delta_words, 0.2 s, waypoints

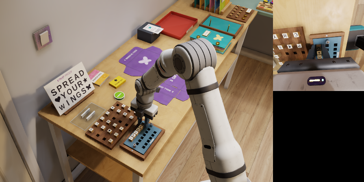R 50 947 812, 0 100 0, 84 0 -55, 23. Base. Camera 993, 1 68 73, 100 -2 0

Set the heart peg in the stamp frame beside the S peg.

R left 9 up 19 near 3 tipaway 0 open 4 B500500500
